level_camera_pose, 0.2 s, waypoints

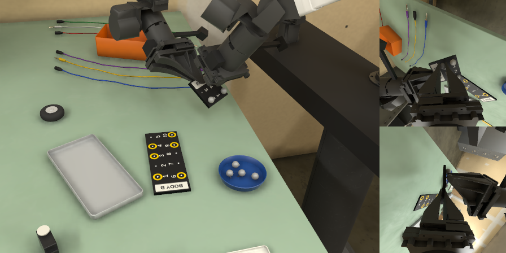R 37 466 788, 46 52 -72, 42 -84 -34, 5. L 79 465 788, -44 84 33, 48 53 -70, 13. Camera 563, 2 60 80, 100 -3 0
R509617447546552428542416466005 L520616447456584533548553430013

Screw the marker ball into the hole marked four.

R509617447546552428543416466000 L520616447456584533516544411011
